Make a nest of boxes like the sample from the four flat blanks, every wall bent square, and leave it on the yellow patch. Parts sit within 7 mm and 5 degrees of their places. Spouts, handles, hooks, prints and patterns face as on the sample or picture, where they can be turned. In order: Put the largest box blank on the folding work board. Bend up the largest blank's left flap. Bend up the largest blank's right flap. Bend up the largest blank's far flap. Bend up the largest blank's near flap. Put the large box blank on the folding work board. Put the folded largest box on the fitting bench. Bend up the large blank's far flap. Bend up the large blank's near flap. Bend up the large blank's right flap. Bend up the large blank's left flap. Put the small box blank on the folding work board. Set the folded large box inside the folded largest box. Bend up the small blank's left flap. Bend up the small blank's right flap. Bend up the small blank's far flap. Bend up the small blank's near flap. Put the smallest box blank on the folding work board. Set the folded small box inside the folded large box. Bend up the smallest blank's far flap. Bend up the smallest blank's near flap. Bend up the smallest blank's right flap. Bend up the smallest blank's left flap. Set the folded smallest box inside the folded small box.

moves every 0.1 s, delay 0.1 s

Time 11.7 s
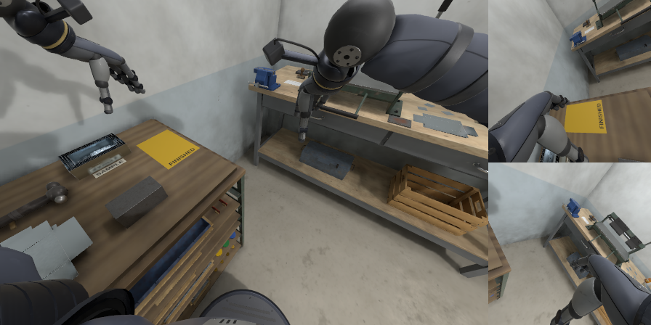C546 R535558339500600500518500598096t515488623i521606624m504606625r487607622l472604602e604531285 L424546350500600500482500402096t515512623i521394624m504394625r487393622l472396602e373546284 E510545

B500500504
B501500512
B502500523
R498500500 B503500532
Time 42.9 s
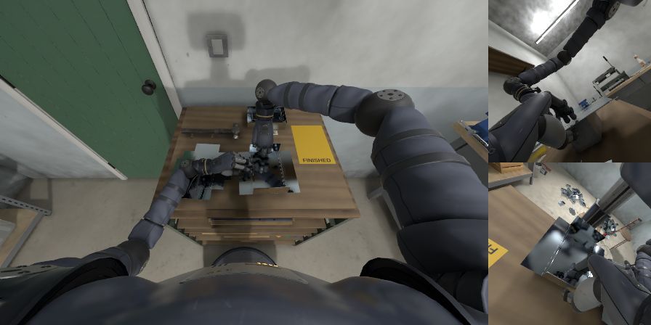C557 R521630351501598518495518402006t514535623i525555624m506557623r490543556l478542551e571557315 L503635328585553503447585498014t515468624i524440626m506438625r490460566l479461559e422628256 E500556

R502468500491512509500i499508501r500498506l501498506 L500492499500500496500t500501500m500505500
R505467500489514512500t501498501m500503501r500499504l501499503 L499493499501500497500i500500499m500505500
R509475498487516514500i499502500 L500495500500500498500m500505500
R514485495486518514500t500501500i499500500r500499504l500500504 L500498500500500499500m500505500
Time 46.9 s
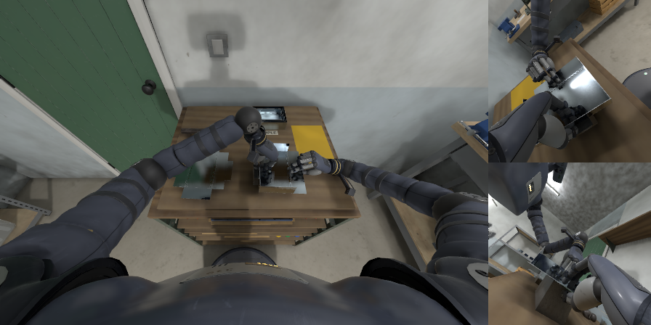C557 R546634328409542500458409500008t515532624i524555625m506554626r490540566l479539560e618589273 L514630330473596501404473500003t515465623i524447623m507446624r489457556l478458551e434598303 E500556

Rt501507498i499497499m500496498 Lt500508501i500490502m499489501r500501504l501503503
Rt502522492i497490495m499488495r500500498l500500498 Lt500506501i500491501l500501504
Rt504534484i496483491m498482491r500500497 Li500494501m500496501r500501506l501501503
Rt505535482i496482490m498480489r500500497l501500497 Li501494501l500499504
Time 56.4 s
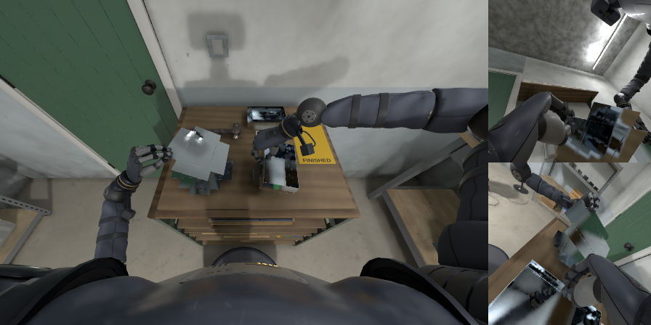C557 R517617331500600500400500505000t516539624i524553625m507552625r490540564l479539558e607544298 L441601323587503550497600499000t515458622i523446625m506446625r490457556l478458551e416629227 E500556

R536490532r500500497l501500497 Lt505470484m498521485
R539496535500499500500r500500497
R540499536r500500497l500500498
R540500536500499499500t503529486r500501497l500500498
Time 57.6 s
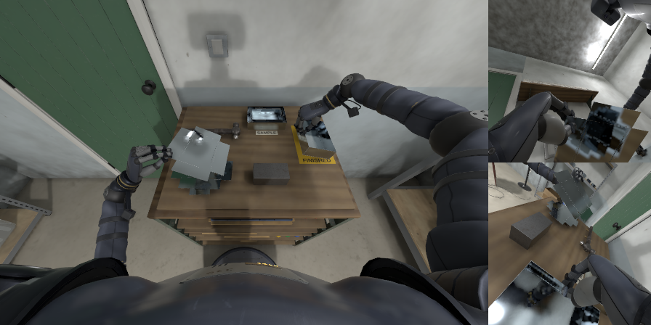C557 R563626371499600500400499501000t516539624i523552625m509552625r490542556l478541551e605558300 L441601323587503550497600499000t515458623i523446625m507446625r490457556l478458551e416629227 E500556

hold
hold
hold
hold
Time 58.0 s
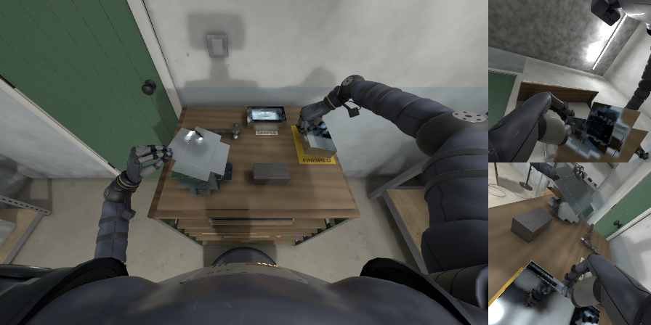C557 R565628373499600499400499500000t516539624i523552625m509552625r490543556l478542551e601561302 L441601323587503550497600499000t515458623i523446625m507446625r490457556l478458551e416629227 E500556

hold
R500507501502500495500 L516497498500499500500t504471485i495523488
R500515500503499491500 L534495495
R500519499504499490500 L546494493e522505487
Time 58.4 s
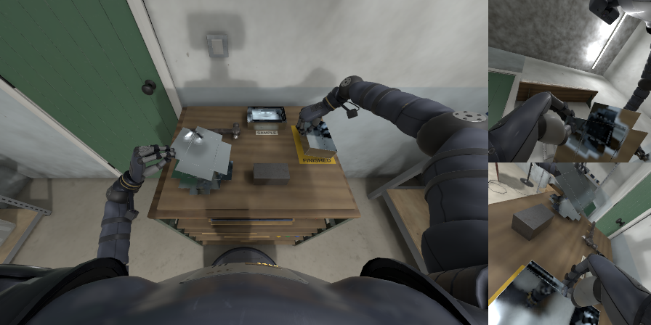C557 R565630373504600501400504500000t516539624i523552625m509552625r490543556l478542551e601560302 L446600323586503551497600498000t515458623i523446625m507447625r490457556l478458551e418629226 E500556

R501520500503500491500t503530485m496486492 L551494492500498499500e524504487
R500516500502500495500 L554494492e524503487
R499511500 L554494493501499500500e515501489
R500506500 L553493493501499500500e506499492
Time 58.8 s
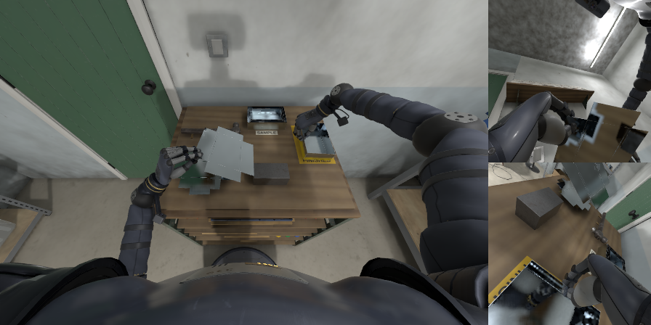C557 R565638374514599505401514500000t516539624i523552625m508552625r490543556l478542551e600561303 L468598320585503552497600498000t515458623i523447625m507447625r490457556l478458551e427631221 E500556

L553494492500498500500e507500493
L553495492e508501496
R500499499 L552498493500499500500m497522484e509502499
L545507494498499503500e506501499
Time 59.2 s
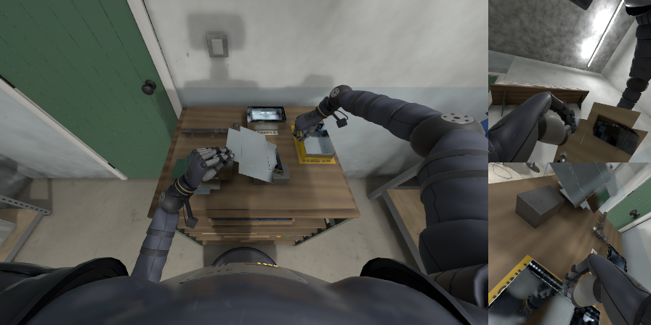C557 R565639374514599505401514500000t516540624i523552625m508552625r490543556l478542551e600562303 L491596317584504554497600498000t515458623i523447625m507447625r490457556l478458551e431631218 E500556

L535518494496498506500e497499498
L518529494495499508500e486497496
L503536494493500511500e480495494
L495539495492500512500e481494492
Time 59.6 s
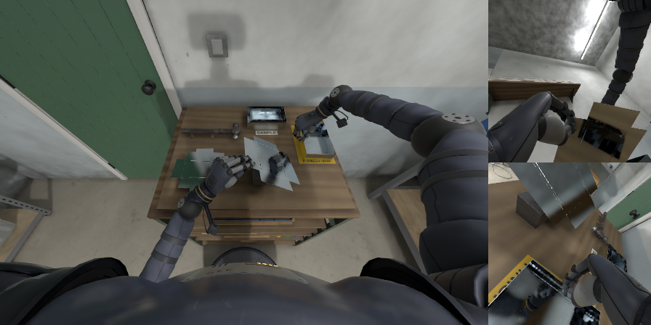C557 R565639374514599505401514500000t516540624i523552625m508552625r490543556l478542551e600562303 L503605315582515555487599492000t515458623i523447625m507447625r490457556l478458551e429631217 E500556

L493538495492500512500e483494493
L493536496492500511500
L494531496493500510500t504469484m498519487
Ri498489495 L495524497495500508500
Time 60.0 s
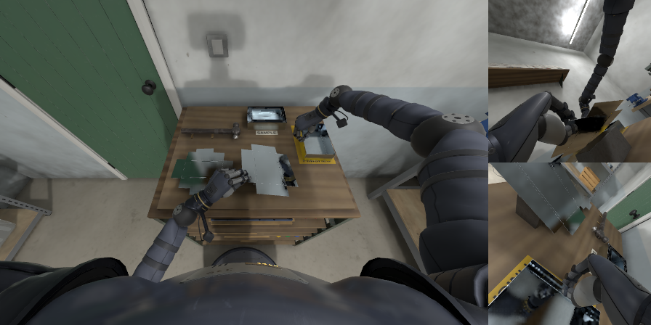C557 R565639374514599505401514500000t516540624i523552625m508552625r490543556l478542551e600562303 L500622313578535552471594480000t516461624i523448625m506449623r490457556l478458551e422628214 E500556

L497517498496500506500t503474488i497516492m499513491
L498511499497500504500t501490497i499505498m500505498
L499507499498500503500t500500499i501499500m501499500
Ri498490496 L500506500498500504500t500501499i503498500m501497500
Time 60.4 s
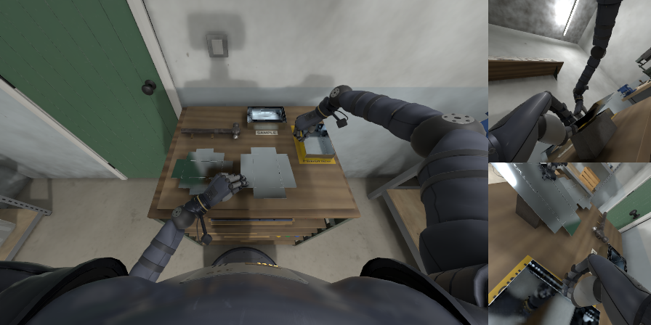C557 R565639374514599505401514500000t516540624i523552625m508552625r490543556l478542551e600562303 L499629312575544550464590476000t516463625i521448625m506450623r490457556l478458551e418627214 E500556

L500507500498500504500t500501499i501496500m500496500
L500509500497500505500t500502499i500496500m500495500
L501510500496500505500t499509500i501487500m500488501r500501502l500501504
L500507500t499511501m500489502r500502506l500501503
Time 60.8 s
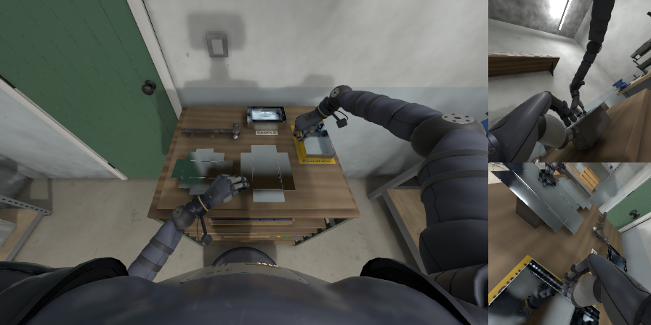C557 R565639374514599505401514500000t516540624i524553625m508552625r490543556l478542551e600562303 L499633312572550548458586472007t516466624i523443625m506444623r490457556l478458551e415626216 E500556

L499502500499500501500t499510501i501492501m500491502r500500505l501502506
L500500499t500502500r500501503l501501503
Lt500498500r500500502l500500503
Lr500500502l500500502
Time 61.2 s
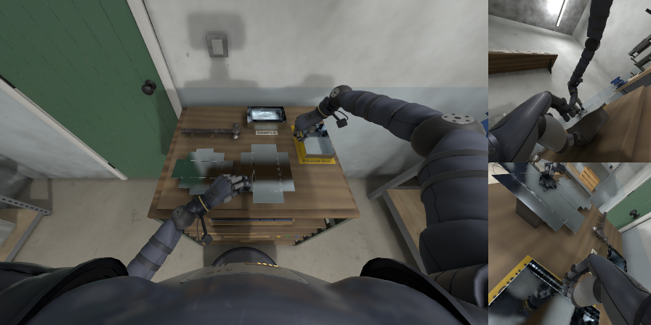C557 R565639374514599505401514500000t516540624i524553625m508552625r490543556l478542551e600562303 L499634312571552547457585471027t515476624i524433626m506434625r490459562l478461556e413626217 E500556

Lr500500502
L499499500r500500502
Lr500500502l501500501
hold
Lr500501501l501500501
hold
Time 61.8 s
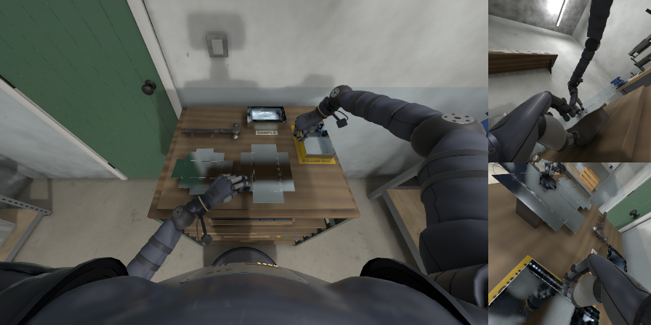C557 R565639374514599505401514500000t516540624i524553625m508552625r490543556l478542551e600562303 L499634312571552547457585471025t515473625i524433626m506434625r490459566l479461559e412626217 E500556

hold
Rt501515494i499495498m498492496 L496500510500510500500e486500528
R500499500t500501500i500499500m500499500 L493500522500521500500
R499499501t500499500i500502500m500502500 L489500531500526501500
R499499502t500498500i500503500m500503500 L490500532500528501500
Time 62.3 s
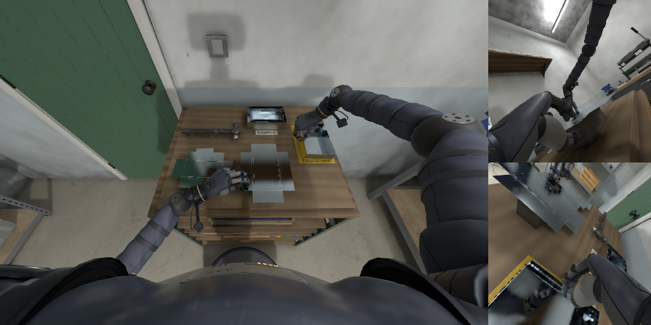C557 R565639374514599505401514500000t516538625i525553625m508552625r490543556l478542551e600562304 L498634317579552533452585480025t515473625i524433626m506433625r490460566l479461559e408626229 E500556

R500498500t500497499i500504499m500504499 L492499529500527500500
R501495499500500501500t500501500i500499500m500499500 L497498525500524500500
R502484497500500507500t500493500i500507500m500509500r500499502l500499501 L508499515500515500500
R502473494499500514500t499492500i500510500m499511500r500496504l501498505 L519500506500506500500t500495500i500506500m500504500
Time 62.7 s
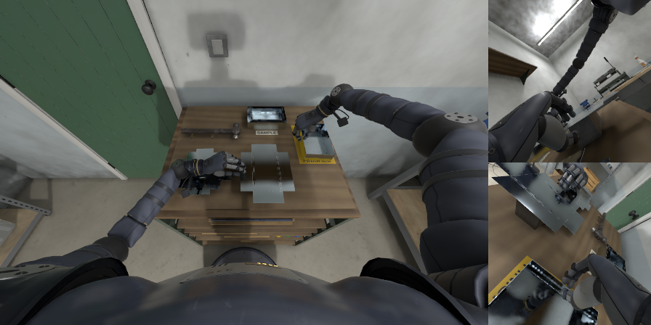C557 R565637374512599505401512499004t516536624i525556625m508555625r490543556l478542551e600562303 L496634328585552502448585499025t515473625i524433626m506433625r490460566l479461559e409623257 E500556

R502472480499500520500t499492500i499510500m499510500r500499505l500499503 L524502500t500494500m500505500e512502509
R501478466499499524500r500499503l501498503 L523502498500500500500i500507500m500505500
R500487455499499526500m499501501r500501504l501498503 L514499499500500498500t500495500i500507500m500505500
R499492449498500527500 L505495500500500497500t500499500i500507500m500505500
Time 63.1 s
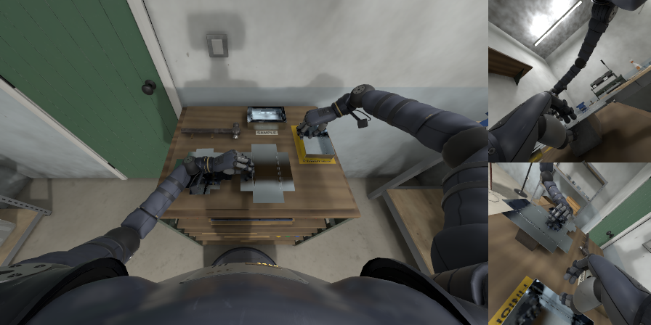C557 R564626364482598504402482499023t515528625i524566625m507566625r490541561l478539555e611562294 L505635328586552499448586501014t515468625i524440626m506439625r490460566l479461559e415624263 E500556

R498495447498500527500r500501503e532512455 L499492500500500496500m500505500
R498495447499499527500r500500502l500500502 L498492500500500496500t500501500i499501499m500505500
R497497448498499527500 Lm500505500
R497500452498500527500r500499501 Lm500505500
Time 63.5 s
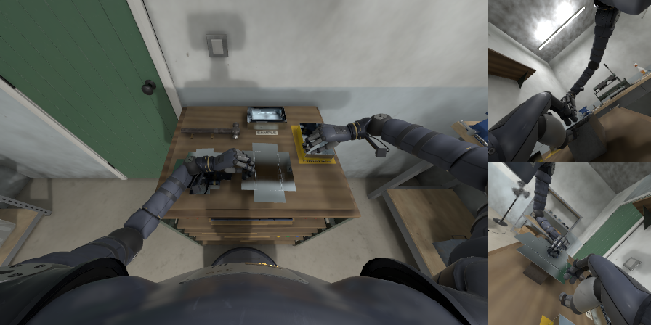C557 R562623341446584503416446498024t515527625i524566625m506566626r490541564l479538558e625567276 L505631329588547499453588500008t515468625i524445626m506445625r490460566l479461559e416624263 E500556

R495512465498500527500r500499501l500501501 Lt501483495i499509498m499506497r500500499l500500499
R494524479498499527500 L500500500t503468487i497517494m499511493r500500497l500500497
R493531491498499525500 Lt505460479i496521490m498517488
R491530498499500521500t500502500i500498501m500498500 L500502501500500502500t505466482m498520487r500500497l501500497
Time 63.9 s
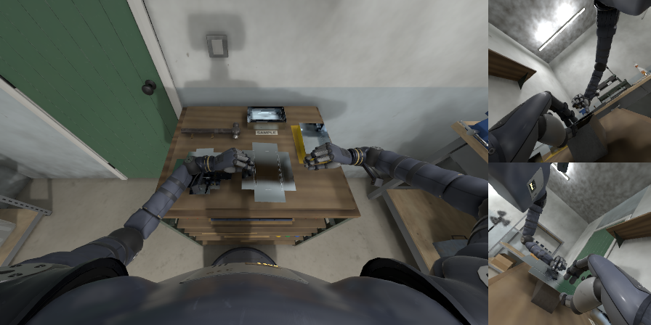C557 R559628328417556501444417500024t515527625i524566625m506566626r490540566l478539560e626577268 L505631329589546499454589501000t515462623i523447625m507446625r490460564l479461558e417625263 E500556

R484519499499500512500t500506499i500499500m500497499 L500507500500500509500i496521490m498521487r500500497l501499498
R478507499500500504500t500502500i500498500m500499500 L501512499500500517500l501499498
R476501500500500501500 L502512499500499525500i496521489r500500497l500500498
R478501500 L502509500500499532500
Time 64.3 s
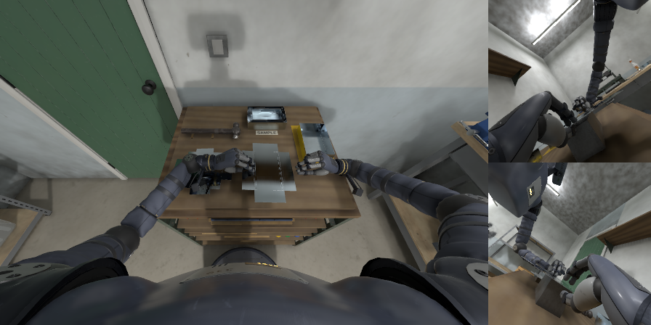C557 R552634328410543501457409500019t515531624i524565625m506564625r490540566l478539560e619589272 L506633329582557499443582501001t515461623i522447626m506445625r490460561l479460555e415623265 E500556

R487501501 L503505501500500537500m499520488r500499497l500500498
R496501501500500500500 L504504501499500541500m499519490l500499498
L504505500499499543500m499520489r500499498
L504506500500499543500
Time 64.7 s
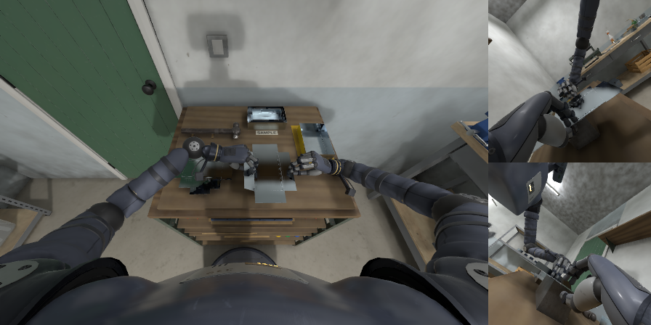C557 R547634328409542501458409500019t515530624i524564625m506564626r490540566l478539560e618590273 L507632329548588499412548501000t516462623i524447625m506446624r490459558l478459552e405612277 E500556

L504507500500500544500t503465482i494520490r500499499l500499499
L504508501500500544500
L503509501501499543500
L502509501501499540500t504463480m499516490r500499499
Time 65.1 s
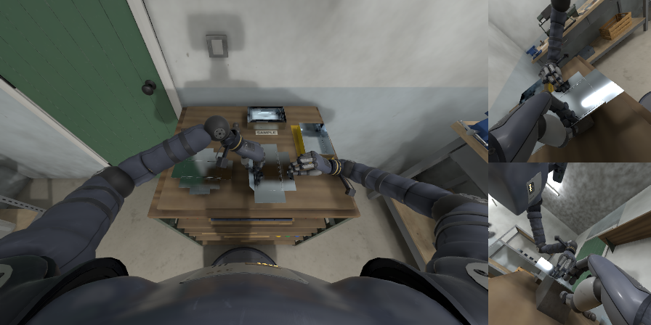C557 R547634328409542501458409500019t515530624i524564625m506564626r490540566l478539560e617590273 L508631329497600499400497501000t516464624i524450624m506449624r490458557l478458551e413598297 E500556

L500509502501500535500
L499508501500500529500i495515493r499499499
L497507501501500520500
R499500501
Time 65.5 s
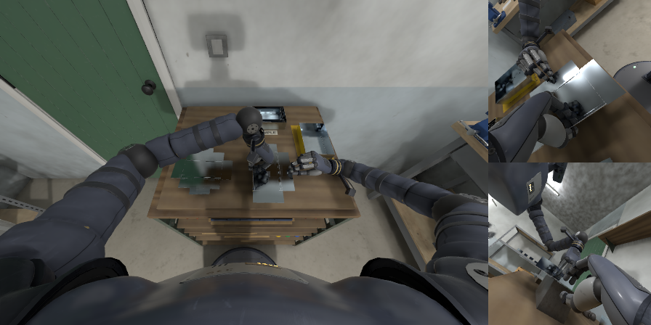C557 R547634328409542501458409500019t515530624i524564625m506564626r490540566l478539560e617590272 L509631329460592500408460500000t515465624i523452623m506450623r490457556l478458551e430589308 E500556

Lm499514492
hold
L495505499499501504500
L496500500499500492500
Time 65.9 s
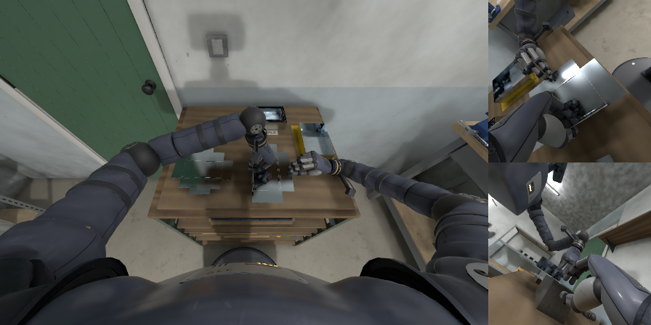C557 R547634328409542501458409500019t515530624i524564625m506564626r490540566l478539560e618590272 L509631329459591501409459500000t515465624i524453623m506450623r489457556l478458551e432588309 E500556

L497494500500500481500
L506494500501500485500t505461479i495512494m499512493
Rt500504500i500496500m500495500 L517497499501499495500e508499502
R499500500t500505500i500495500m500494500 L525500498500498503500i494514492m499513492
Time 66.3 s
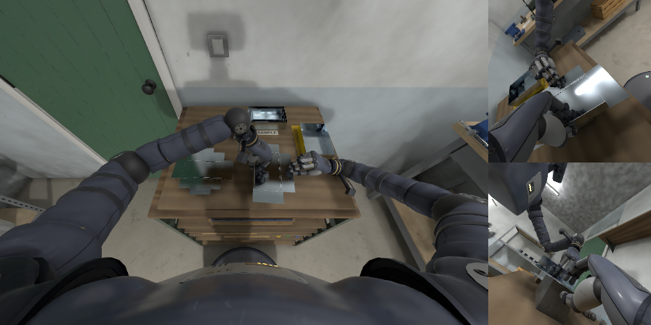C557 R547634328409542501458409500019t515530624i524564625m506564626r490540566l478539560e619590272 L511630329479598500402479499000t515463624i525452624m506450623r489457556l478458551e425592305 E500556

R499501500t500505500i500495500m500494500 L525502499500498506500t503471487i494512494m498510494
R498500500t500505500i500495500m500494500 L515502500t501490496i498504498m499504498
Rt499500500i500495500m500494500 L503500500500500502500t500501500i501499500m502500500
Ri500494500m500499500 Lt501501500i500497500m502498500
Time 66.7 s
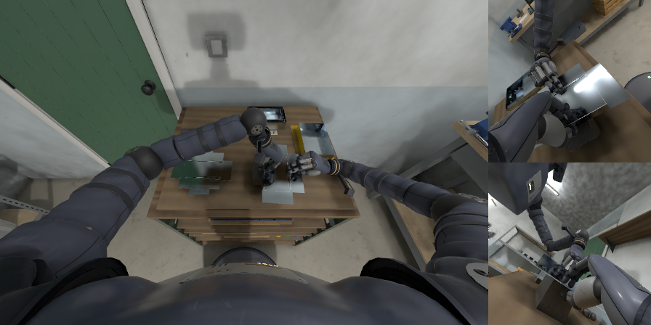C557 R545635328409542500458409500008t515535625i524558626m506557626r490540566l478539560e617590272 L518631328474596500404474497000t515465624i525452624m505450624r489457556l478458551e432590307 E500556

Rt500503499i500499500m500498499 Lt500502500i501496500m501496500
Rt502519494i498494497m499492496r500500499l501500499 Lt500503500i501496500m500496500
Rt504533486i497487494m499485492r500500497l501500497 Lt500510500i501486501m501487501r500500503l501502502
Rt505538479i496480490m498479488 Lt500508500m500488501r500501503l500501503
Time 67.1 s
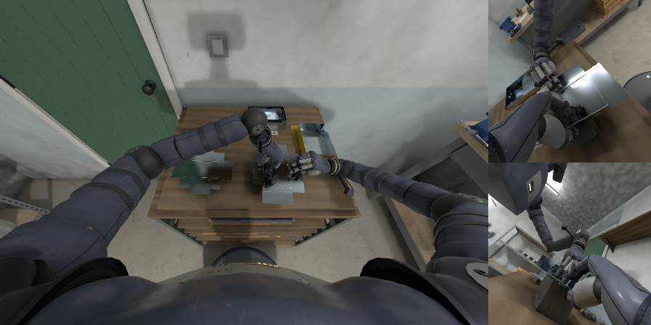C557 R545634328409542501458409500001t515539623i524555625m506556626r490540565l479539559e617590272 L518630328473596500404473498007t515468624i526447624m506445624r489457556l478458551e433590308 E500556

Rt505534481m497478486r500500497l501500497 Lt500504500i499490501m500491501r500502507l501502506
Rt504533481r500500497l501500497 Lt500499500i498494501r500501503
Li498495501r500500502l500500502
Rr500500497l500500498 Li498495501r500500502l500500502
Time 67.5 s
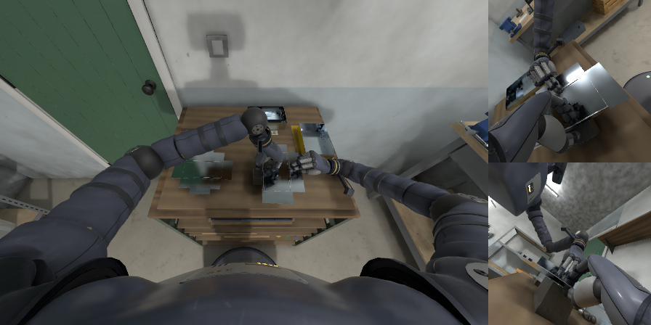C557 R546634328409541500459409500000t515541623i520555625m507556625r490540561l479539555e617590273 L518630328473596500404473498023t515474624i525437624m507435625r490459562l478461557e434590308 E500556

R501502501 Li498495501
Rm497478486r500501497l500500498 Li499494501
L500499501500500499500i500494502r500500502l501500501
R501502500 L499488501500500494500l501500501
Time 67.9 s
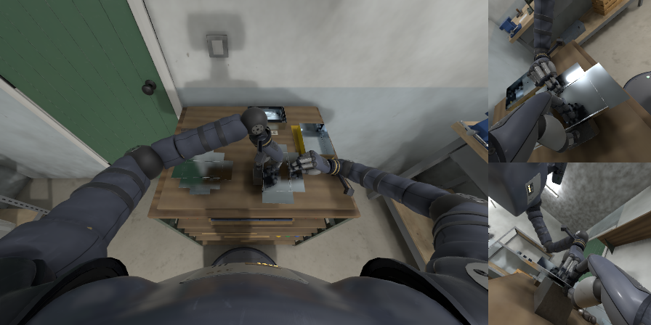C557 R546633328408540500460408500000t515541623i519554625m507556625r491541558l479539553e617590273 L518630328474596500404474498023t515473624i522435625m507434625r490459564l478461558e434590308 E500556

Rm497477486r499501499l500501499 L498475501500500487500
L495467501501500481500i501502499r500501501
R500502500500500496500 L491467500501500477500i501503499
R500502500500500487500t505532482i500481490r500501499l500501499 L484476499500500474500i501503499
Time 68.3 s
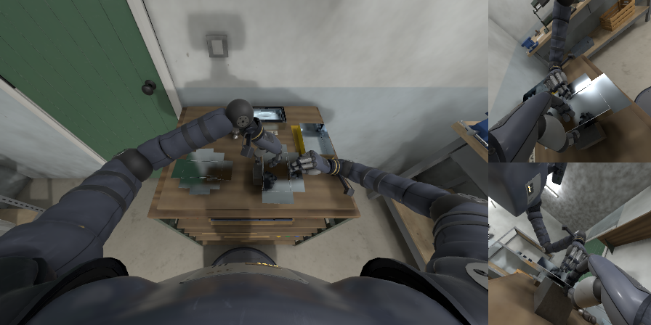C557 R545633328409540500460409500000t515541623i519554625m507556625r490542557l479540552e617590272 L518619329495600501400495498025t515473624i523432626m507434625r490460565l479461559e426591306 E500556

R499503500500501477500e518471497 L476487500500500472500m500499500
R499505500500501471500 L463498500500500472500
R498508499499500467500t504532483i498481491m497477487r500501499l500501500 L451506500500501472500
R497507500499500463500 L443511501500501473500
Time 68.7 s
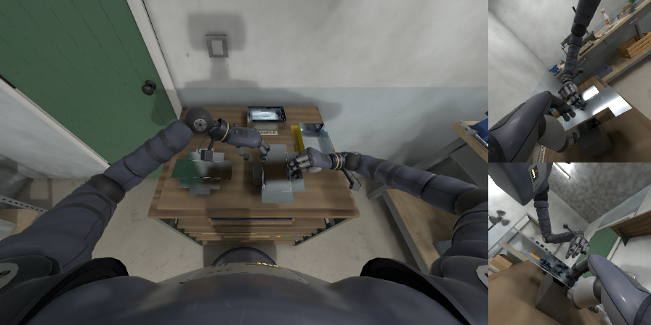C557 R545633328422563500437422499001t516540623i522555625m507558625r490542556l478541551e622582272 L507614328535594501406535498024t515473624i524433625m507433625r490460566l479461559e407600292 E500556

R497506500499500459500 L441514501500501474500
R496504499500501458500 L446519501500501474500
R496505499501501458500t505536479m497478489 L456525502500501473500
R496506500500500458500m498483493 L476533502500501474500
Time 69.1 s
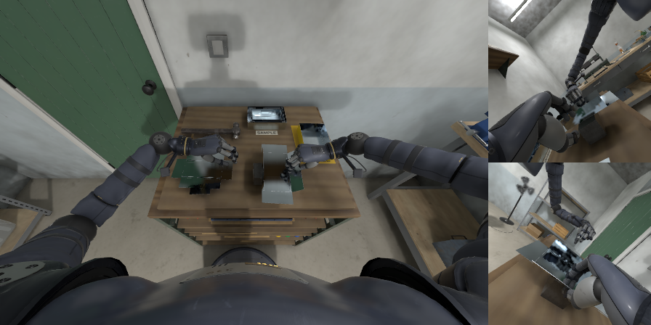C557 R545632328462593499407462500000t515539623i522554624m507554623r490543556l478542551e627567274 L485619329568573501427568500024t515473624i524433625m507433625r490460566l479461559e393609268 E500556

R496507501500500458500 L494537502500501478500
R497507501501500460500 L502526502500501487500
R498507502501500462500i499487495m499486494e462457544
R500507502501501467500e459464540 L501502501
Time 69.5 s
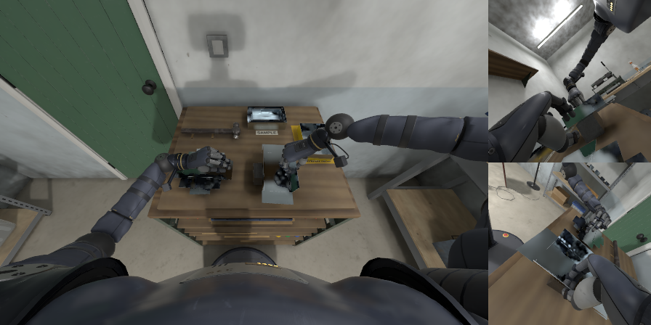C557 R543632328512599499401512500000t515537623i521551622m506552623r490543556l478542551e620550286 L482630329585552500448585501024t515473624i524433625m507433625r490460566l479461559e402619259 E500556

R501507501501501472500
R503507499500500481500 L501501501499500500500
hold
hold
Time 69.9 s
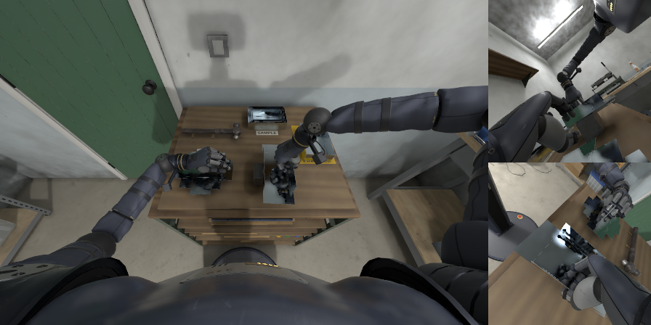C557 R543632329537593500407537501000t517536624i525550622m503550623r490543556l478542551e609540297 L482630329585552500448585500024t515473624i524433625m507433625r490460566l479461559e403619259 E500556

L502499500
hold
hold
Rt503540478m501488493
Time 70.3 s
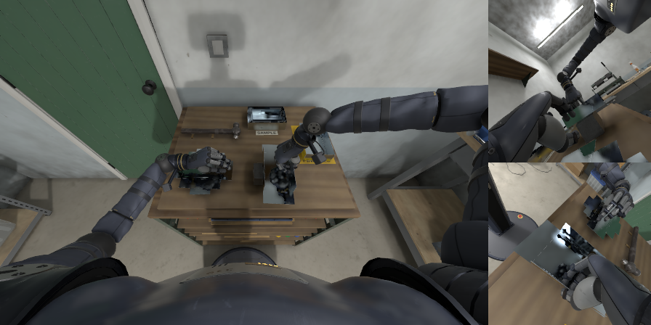C557 R542632329537593500407537501000t517536624i525550622m503550623r490543556l478542551e608540298 L482630329585552500448585500024t515473624i524433625m507433625r490460566l479461559e403619259 E500556

L501501501
R506504498500499502500
R506499497500499517500m498490495
R506489498500500521500
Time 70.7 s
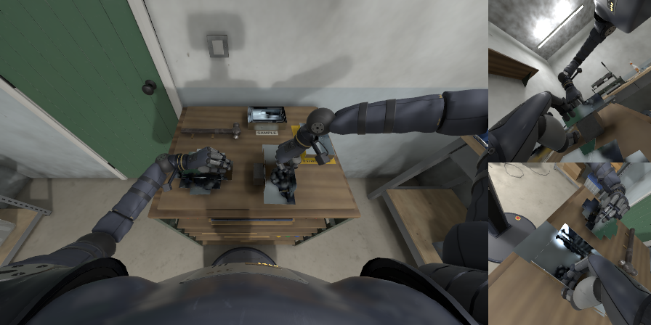C557 R543631328530595500405530501000t517537624i525549623m508550623r490543556l478542551e610541296 L482630328585552500448585500024t515473624i524433625m507433625r490460566l479461559e403619259 E500556

R505477500501500513500t504540476i494487493
R501468501501498505500
R498463502500496502500t504537478i494485492m496487493
R497466505500491501500t505535479m496485491
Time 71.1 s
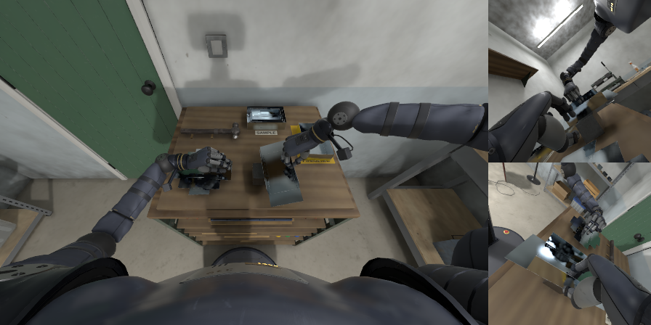C557 R543621328511599502401511500000t516542622i523553624m509554625r490543556l478542551e619544286 L482630329585553500447585500024t515473624i524433625m507433625r490460566l479461559e402619259 E500556

R496475510500482501500
R495486513499475501500t505533481i496482491m497482489
R492494513499472500500m500480487
R489499513500470500500
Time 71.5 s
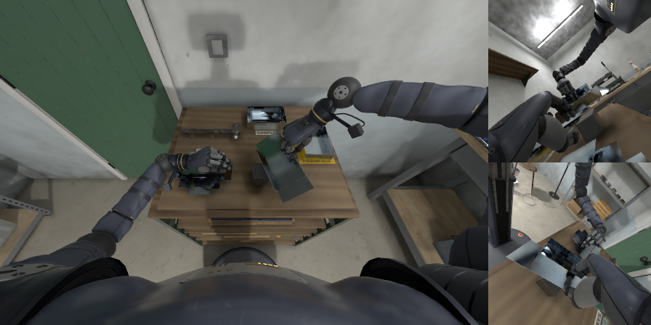C557 R541612333509600504405510472000t514543622i522554624m505555625r490543555l478542551e616542289 L482630329585553500447585500024t515473624i524433625m507433625r490460566l479461559e402619259 E500556

R488500513500470500500
R488500512500470500500e469502526
R488499510500470500500e468501524
R487500509500470500500e467500522
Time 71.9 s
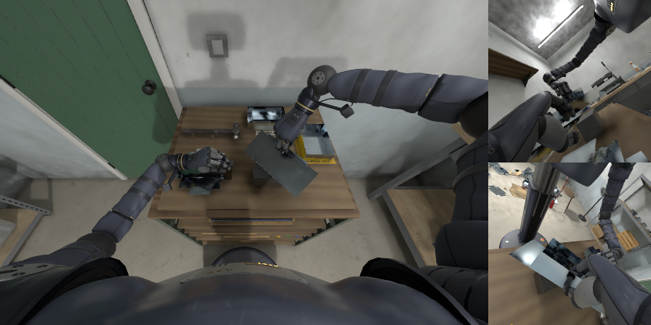C557 R536612338506600508427510433000t514543622i520554625m506554625r490543555l478542551e605544300 L482630328585553500447585500024t515473624i524433625m507433625r490460566l479461559e402619259 E500556

R485500508500471500500e467502520
R484500507500471500500
R484500506500470500500
R486505505500472500500
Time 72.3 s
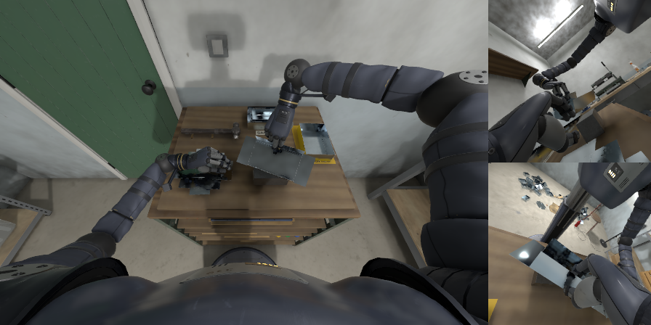C557 R530612342502600509463509408000t514543622i520554625m506554625r490543555l478542551e591545309 L482630328585553500447585500024t515473624i524433625m507433625r490460566l479461559e402619259 E500556

R487513504501475500500
R491524503501481500500 L504504500
R495534501501490499500t506532482 L510511500
R499537499505497499500 L511512500
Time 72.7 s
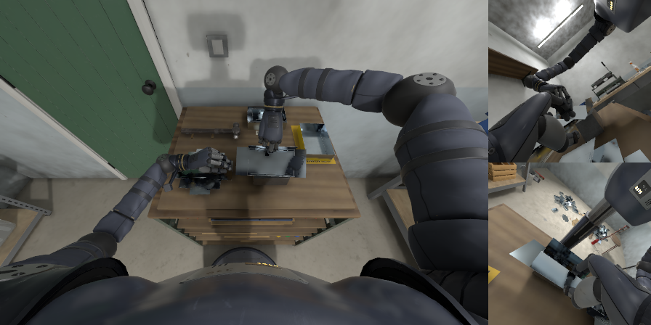C557 R525619344499599510495510401000t514543622i520554625m506554625r490543555l478542551e579548314 L483631329585553500447585500024t515473624i524433625m507433625r490460566l479461559e403619259 E500556

R501532496510499499500
R501519497510500500500
R500508497t506535480i500484492m498483490 L500499498
hold
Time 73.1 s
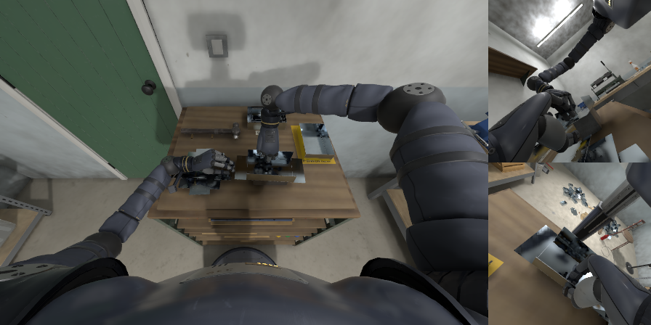C557 R524631343500598521497521402000t515540623i520552624m506552624r490543555l478542551e579553314 L485634329585553500447585500024t515473624i524433625m507433625r490460566l479461559e405621260 E500556

Rt506536479i501486494m498484490
hold
hold
Rt503528486i498489495m498488493 L511500505500503500500
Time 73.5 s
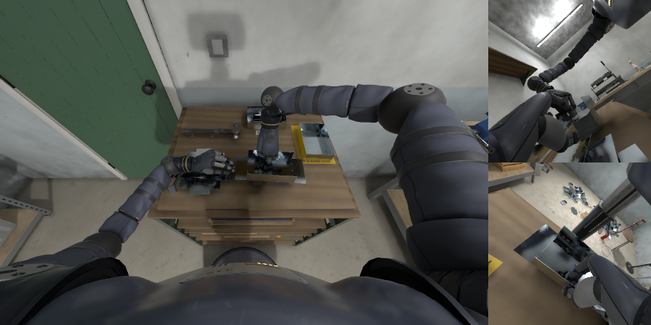C557 R524631343500598521497521402000t517540623i522552624m507552624r490543555l478542551e580553313 L485634328585553500447585500024t515473624i524433625m507433625r490460566l479461559e405621259 E500556

R500500500501500500500t500510496i499496498m499496498 L522500509500506500500
Rt499499500i499501500m500501500 L526501507500505500500
Rt499498500i500502500m501503500 L525502501t500496500i500503500m500503500
Rt499498500i499503500m501504500 L523502498i500504500m500504500e510503504
